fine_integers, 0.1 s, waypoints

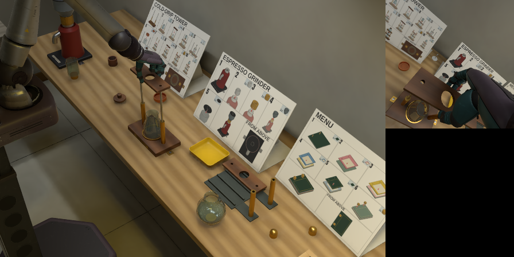R 516 -57 299, 1 1 -100, 100 1 1, 53, tips 15 12 124, 24 80 126, 6 80 125, -10 43 55, -22 42 51. Base. Camera -268 -1391 1377, 45 61 -65, 81 -59 0
51565,-5701,29867,22149,22263,190,5263,1517,1200,12412,2433,7961,12575,556,7966,12505,-992,4286,5549,-2193,4173,5071,0,0,0

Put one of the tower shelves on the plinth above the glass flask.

51601,-5722,28800,22149,22263,190,3842,1663,3333,12056,2257,6853,12444,585,6937,12322,-1003,4309,5515,-2156,4173,5075,7,13,1
